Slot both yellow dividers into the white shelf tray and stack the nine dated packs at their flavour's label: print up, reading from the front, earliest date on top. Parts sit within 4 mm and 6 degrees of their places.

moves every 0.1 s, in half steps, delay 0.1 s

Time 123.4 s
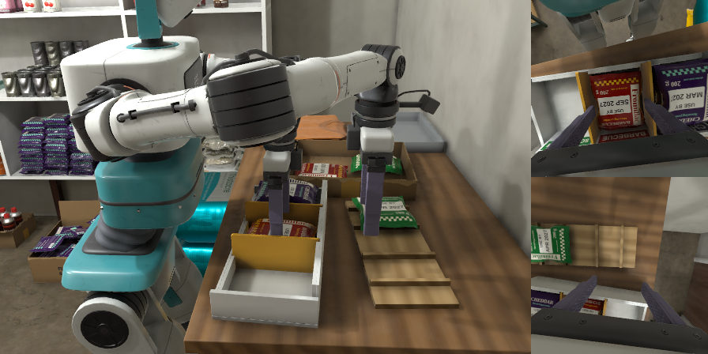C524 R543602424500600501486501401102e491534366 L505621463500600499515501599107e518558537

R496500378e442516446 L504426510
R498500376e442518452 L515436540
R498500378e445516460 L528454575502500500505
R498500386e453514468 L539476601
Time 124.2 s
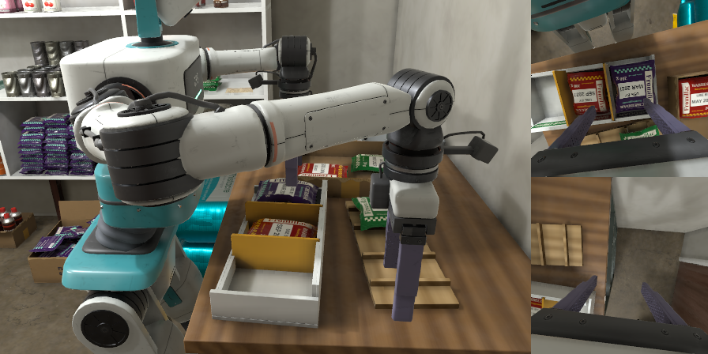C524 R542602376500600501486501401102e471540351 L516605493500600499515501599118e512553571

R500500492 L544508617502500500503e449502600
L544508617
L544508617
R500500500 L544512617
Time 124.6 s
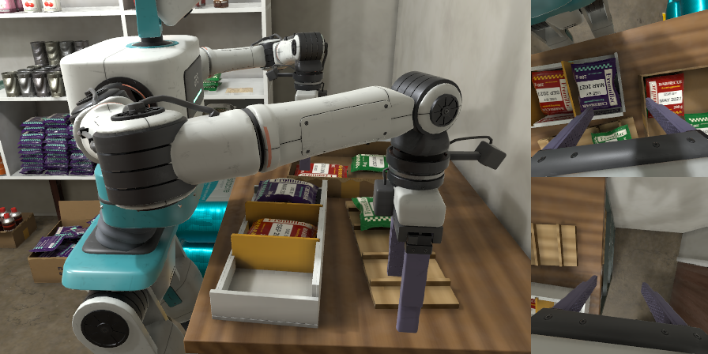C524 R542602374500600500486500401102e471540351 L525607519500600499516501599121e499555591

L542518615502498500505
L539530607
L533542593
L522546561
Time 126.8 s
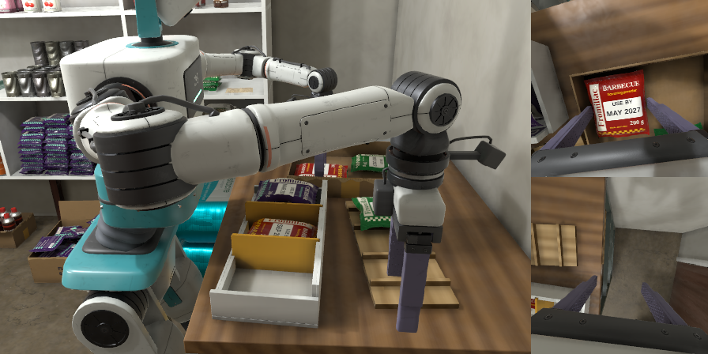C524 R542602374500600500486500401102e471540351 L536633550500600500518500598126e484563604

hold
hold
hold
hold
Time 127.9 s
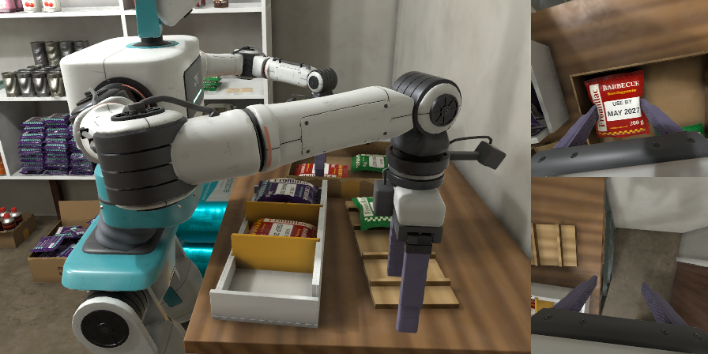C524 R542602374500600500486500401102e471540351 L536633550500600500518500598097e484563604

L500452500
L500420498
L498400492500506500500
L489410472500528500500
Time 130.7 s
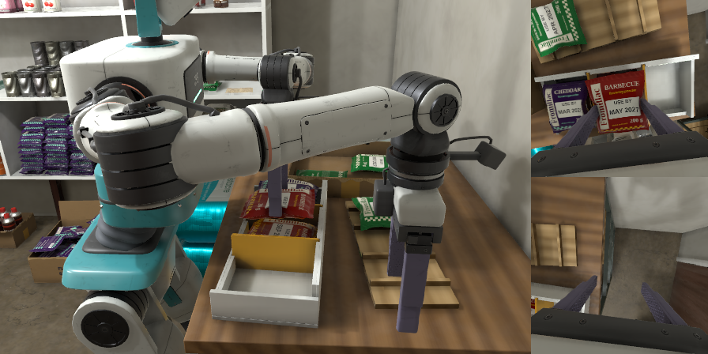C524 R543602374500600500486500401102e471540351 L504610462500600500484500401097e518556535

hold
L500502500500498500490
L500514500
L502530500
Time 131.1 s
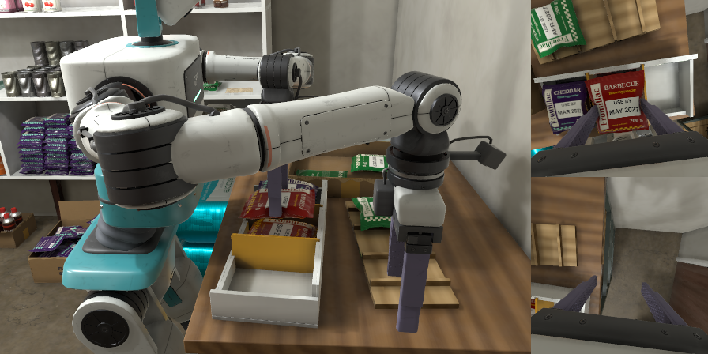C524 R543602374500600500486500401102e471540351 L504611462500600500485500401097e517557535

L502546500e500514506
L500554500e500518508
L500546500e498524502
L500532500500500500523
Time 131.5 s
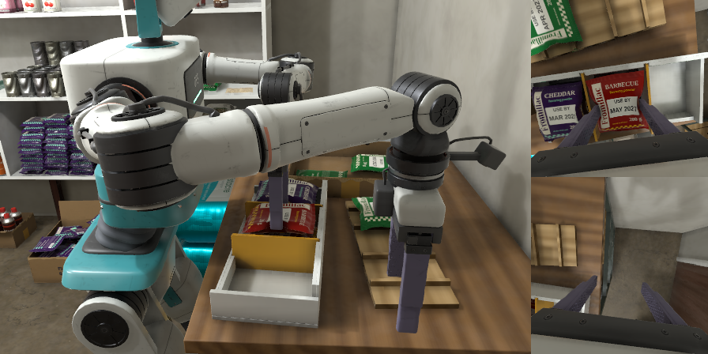C524 R542602374500600500486500401102e471540351 L504621463500600500485500401090e517561536

L500516498
L500506500
hold
hold
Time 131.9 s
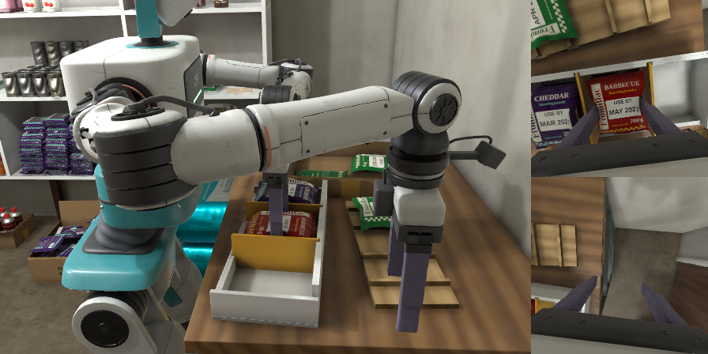C524 R543602374500600500486500401102e471540351 L504624462500600500485500401112e517562536

hold
hold
hold
hold
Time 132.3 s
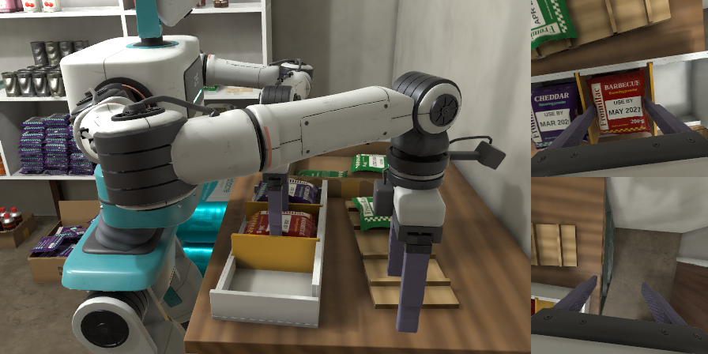C524 R543602374500600500486500401102e471540351 L504624462500600500485500401113e517562536

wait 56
L500490500
L500478500
L500474500
L498472500500500500494
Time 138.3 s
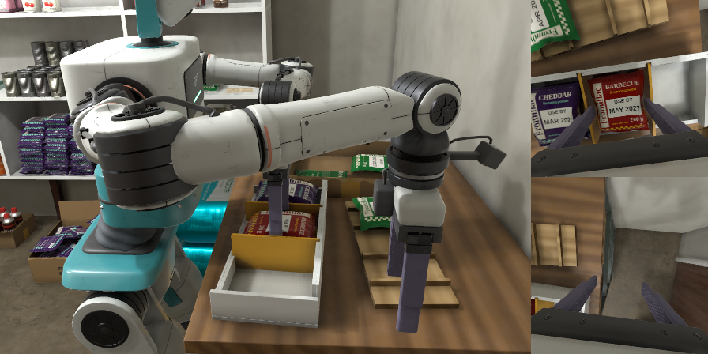C524 R542602374500600500486500401102e471540351 L504620462500600500485500401113e517561536

L500460500
L502446504500500500495
L511442526e503464526
Re500500500 L522446557500500500504e502446558
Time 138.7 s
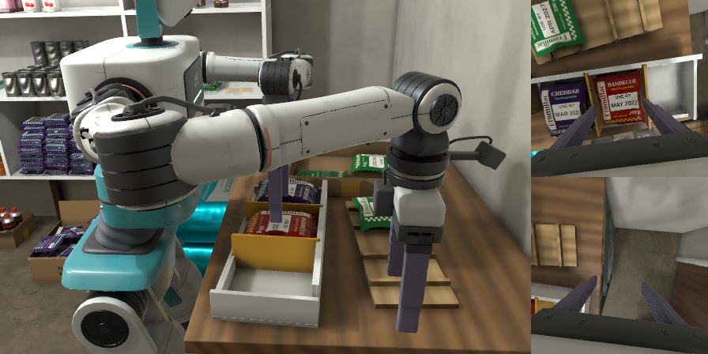C524 R542602374500600500486500401102e471540351 L505610465500600500485500401107e518555538

L535464587e497458592
L545482607500500500506e488484612
L550496620
L550504624
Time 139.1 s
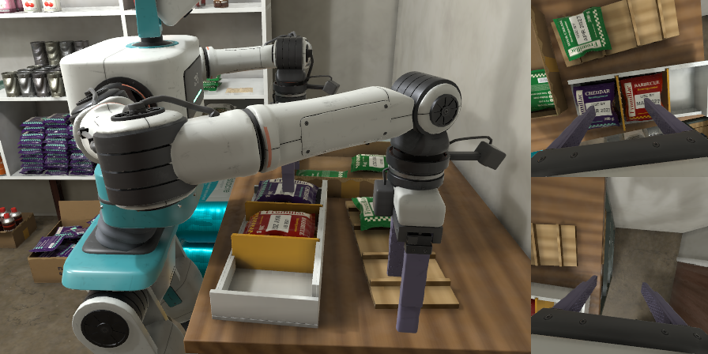C524 R542602374500600500486500401102e471540351 L514605487501600499485499401113e515550561

L548508624
L548508622502500500505
L550508622
L550508622
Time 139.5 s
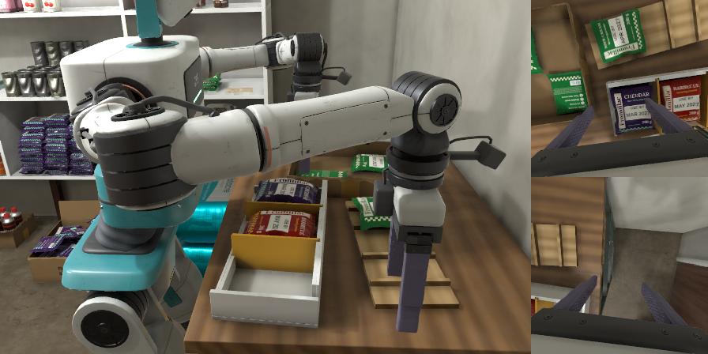C524 R543602374500600500486500401102e471540351 L525606514500600499485499401118e504553585

L550512622e440502576
L550518622502500500504e440500566
L546530614
L541542599
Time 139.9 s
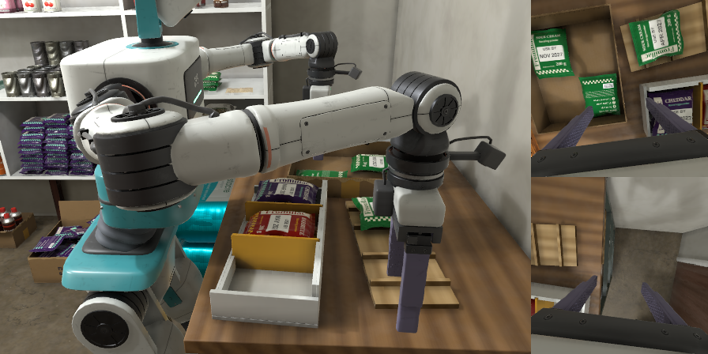C524 R542602374500600500486500401102e471541351 L535610540500600499485499401122e491555600

L526548567
L513544534
L506526510
L502508500
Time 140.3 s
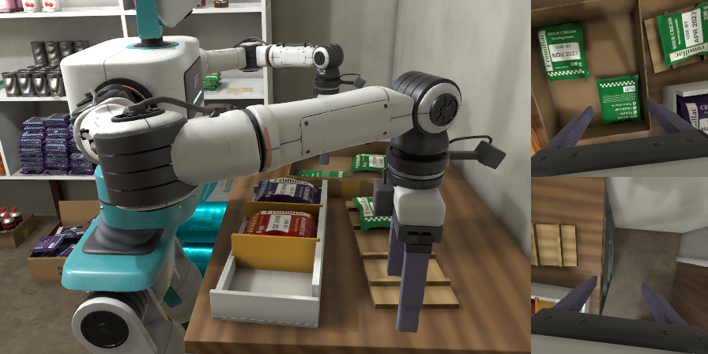C524 R543602374500600500486500401102e471541351 L539619549500600500485500401122e487558603

hold
hold
L500522498500502500500
L502544498500506500500
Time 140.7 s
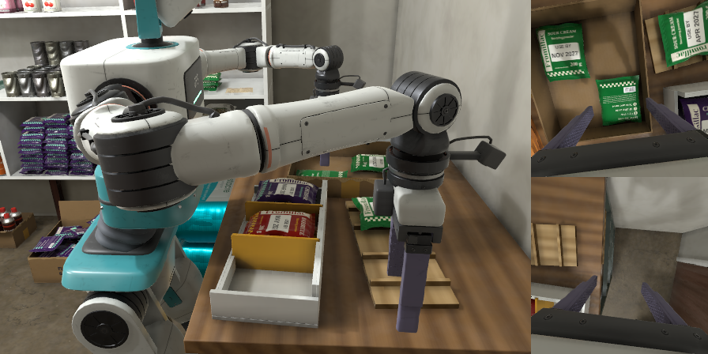C524 R542602374500600500486500401102e471540351 L539621549500600500484500401122e487558603

L502560498
L500566500
L500558500
L500542500500502498500
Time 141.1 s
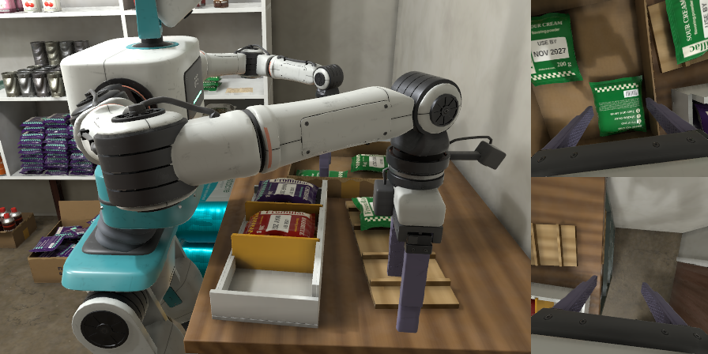C524 R543602374500600500486500401102e471541351 L539634549500600500482500402122e487563602

L500522500
hold
hold
L500500500500498500479
hold
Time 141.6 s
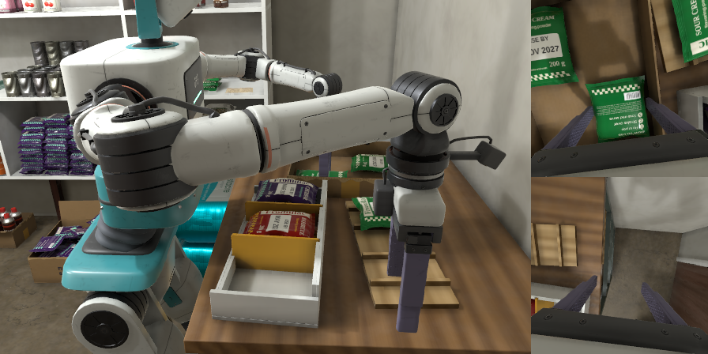C524 R542602374500600500486500401102e471541351 L539637549500600500481500402122e486564602

hold
hold
hold
hold
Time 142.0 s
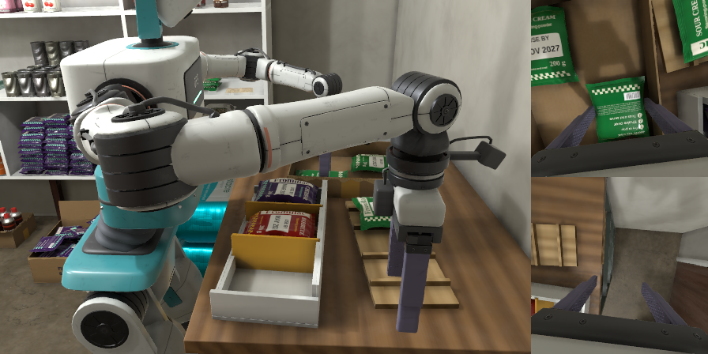C524 R543602374500600500486500401102e471541351 L539637549500600500482500402103e486564602

hold
L502496504
L502494508
L502496512
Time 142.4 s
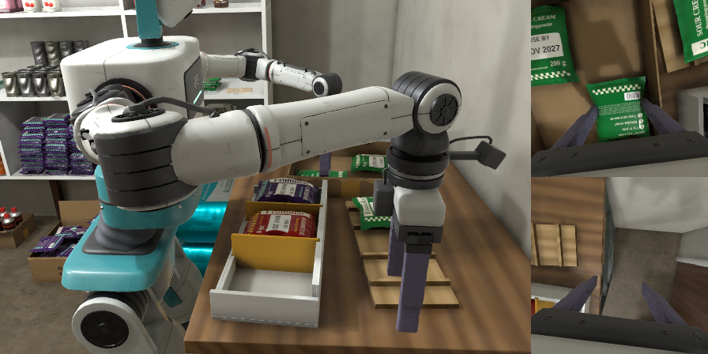C524 R543602374500600500486500401102e471541351 L539636550500600500482500402102e486564603

L502498512498500500506
L502494506
L500490502500500500524
L500492500
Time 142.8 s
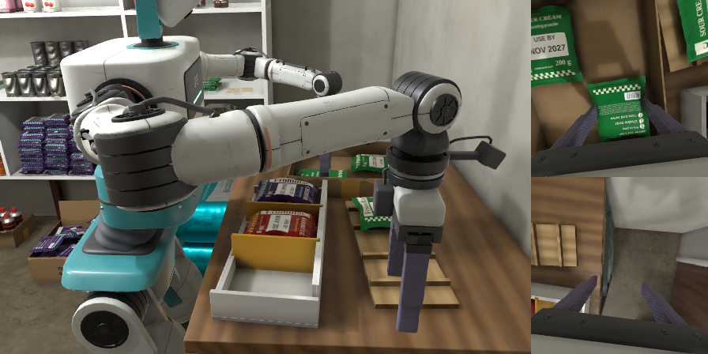C524 R543602374500600500486500401102e471541351 L540635551500600499482499402119e485564604

hold
hold
hold
hold
L500510500
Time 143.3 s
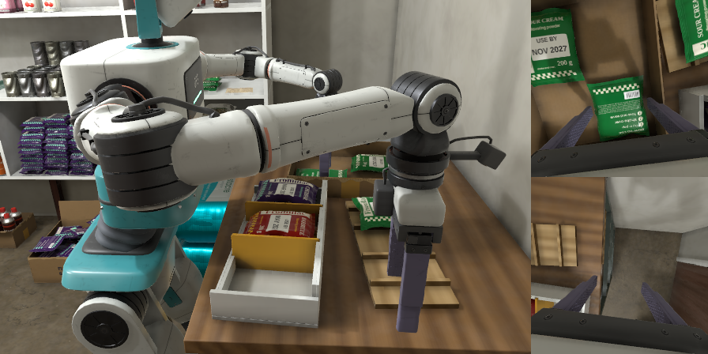C524 R543602374500600500486500401102e471541351 L540635551500600500482500402126e485563604

L500518500
L500522500e502500498
L500520500
L500512500
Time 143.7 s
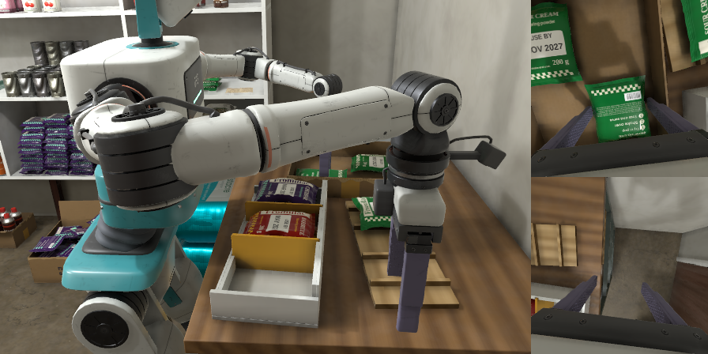C524 R543602374500600500486500401102e471540351 L540639551500600500482500402126e485564603

hold
hold
L500500500500502500472
hold
hold
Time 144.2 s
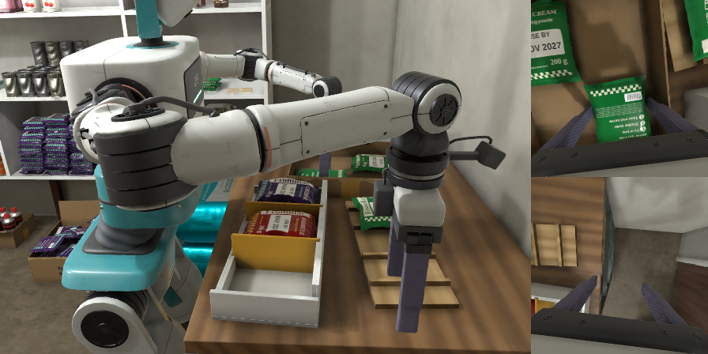C524 R542602374500600500486500401102e471540351 L539639552500600500481500402126e485564603

hold
hold
hold
hold
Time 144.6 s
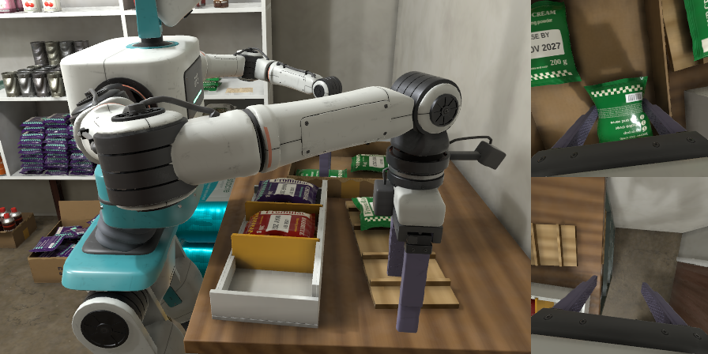C524 R543602374500600500486500401102e471540351 L539640552500600500481500402101e485564603

hold
L500500500500498500497
hold
L500500500500500500500
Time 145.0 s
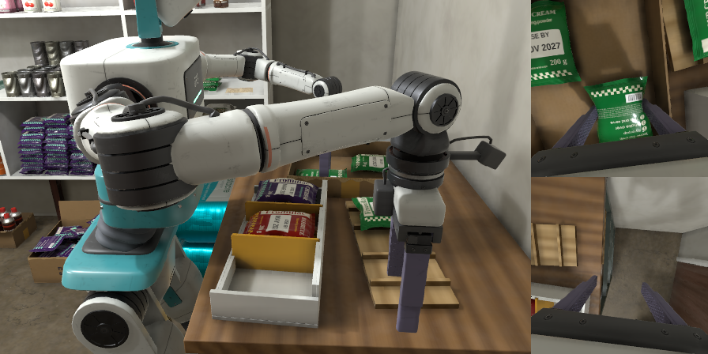C524 R543602374500600500486500401102e471540351 L539640552500600500482500402101e485564603

hold
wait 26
R498500502502500500500 L502496500
R492500510508506502500 L502476500
R485500520518514507504 L500450500
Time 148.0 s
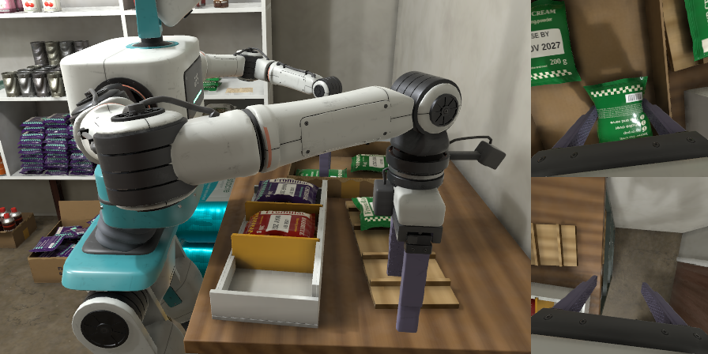C524 R542602375500600502485502401102e471541351 L539639552500600500482500402101e485564603

R475498531528522513500 L498416500
R469498541535526517507 L498390496498500500500
R465498545539530521500 L495392478494504498500
R462496549541530525503 L487408454486512496500
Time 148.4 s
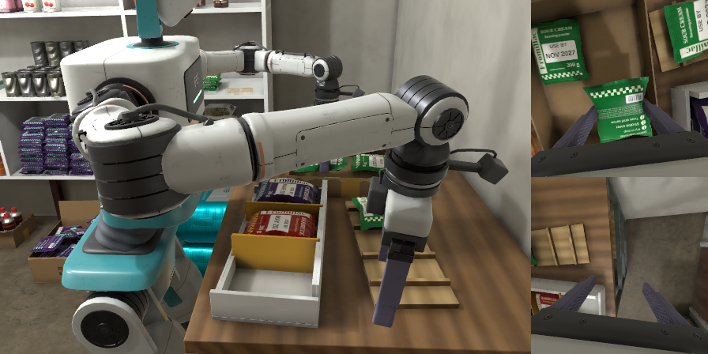C524 R536602382492597524468520408109e469543350 L539620551501600499481499402101e485557604

R460494549541530527500 L477432417474520489500e492482508
R460492549541530529503 L470452385462526485500
R460490549539528533500 L464466369459530481500
R462490547539524535503e492510496 L462476365457530477500
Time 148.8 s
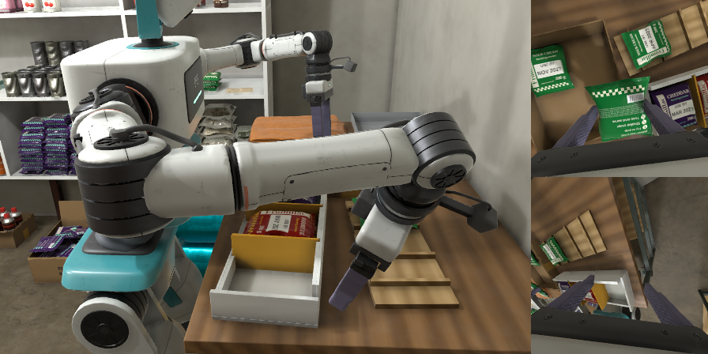C524 R528600393481581555442536427115e465547348 L534606531509597477465481408101e484556605

R462490547539522537500 L462480363457530473500
R462490547537522539503 L462480363457530471500
R463490545537520543500 L462478363459528467500
R463488543537516543503 L464478365459524465500
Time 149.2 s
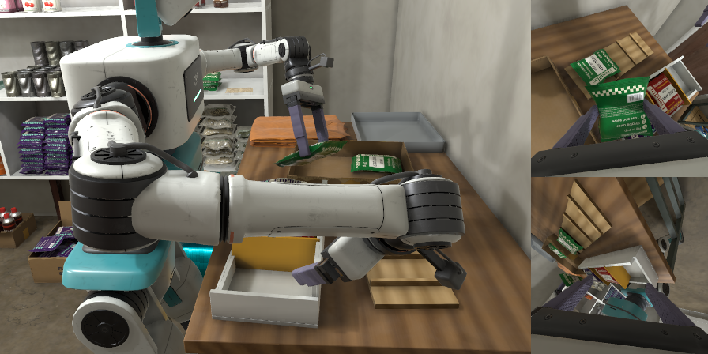C524 R520598403473556579421533449121e463551347 L526602501519582446440467427100e483561605

R463486543537514543500 L462476365459524463500e523540475
R465486541535510543500 L460474365461522461500
R467486537533508543500 L460474365461520461500
R471488533529504539504 L458474367461518459500
